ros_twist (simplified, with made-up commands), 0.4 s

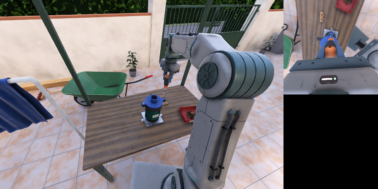R 567 65 383, 4 -1 -100, -77 -64 -3, 31. Base. Head 7 42. Camera 6 160 751, 73 9 -67, 12 -99 0

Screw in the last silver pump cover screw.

twist: {linear: {x: 0.011, y: 0.002, z: 0.000}, angular: {x: 0.04, y: 0.01, z: -2.25}}
gripper: {position: 0.000}
cmd_vel: {linear: {x: 0.000, y: 0.000}, angular: {z: 0.000}}
head: {pan: 0.00, tilt: 0.00}
